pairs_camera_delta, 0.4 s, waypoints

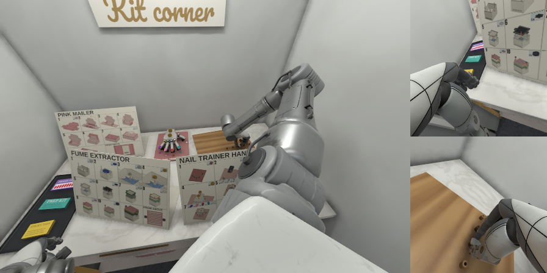R 222 52 889, 0 75 66, 97 -17 19, 4, tips 16 35 134, 17 64 136, 7 47 80, -10 43 71. L -413 356 393, 0 75 66, 80 40 -46, 104, tips 9 10 133, 25 -112 135, 6 -113 135, -11 -113 131. Base. Head -53 41. Camera 660, 0 -75 -66

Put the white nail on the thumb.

R: position x=+0 y=-8 z=-6 rotation rx=-0.5 ry=+0.0 rz=-0.3 grip=-4 thumb thumb_x=+2 thumb_y=+12 thumb_z=-4 index index_x=+2 index_y=-11 index_z=-4 middle middle_x=+0 middle_y=+0 middle_z=-4 ring ring_x=+0 ring_y=+1 ring_z=-5 | L: rotation rx=+0.1 ry=+0.0 rz=+0.0 | base forward=+0 left=+0 turn_left=+0.0 | head pan=+0.1 tilt=+0.0
